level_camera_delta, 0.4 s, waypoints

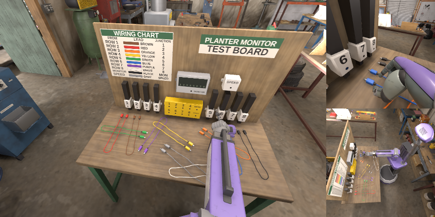R 414 773 635, -1 85 53, 100 2 -1, 12, tips 15 26 122, 16 69 123, 6 36 87, -9 32 78, -18 32 70. Base. Camera 1692, 0 67 74, 100 0 0

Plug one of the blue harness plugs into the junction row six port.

R506509513500502500502t500499500i500502500m500500500r500500500l500500501
